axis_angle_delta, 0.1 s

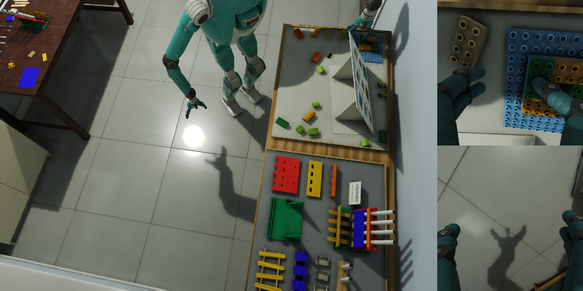R 72 -419 340, 0 -1 -100, 1 100 -1, 126, tips 0 -75 146, 12 74 147, -12 74 147. L 493 471 830, -4 -7 -100, 69 72 -8, 60, tips 0 37 144, 12 -40 147, -12 -40 146. Base. Camera 1225 -745 2304, -39 14 -91, 55 83 -10

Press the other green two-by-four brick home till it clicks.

right position: 0.1 0.0 0.0; rotation: -0.69 0.72 -0.06 0.1; index: 0.0 0.0 0.0; middle: 0.0 0.0 0.0
left position: -0.2 0.0 -1.6; rotation: -0.47 0.86 -0.17 1.2; gripper: 6.6; thumb: 0.0 0.6 0.1; index: 0.0 0.0 0.0; middle: 0.0 0.0 0.0
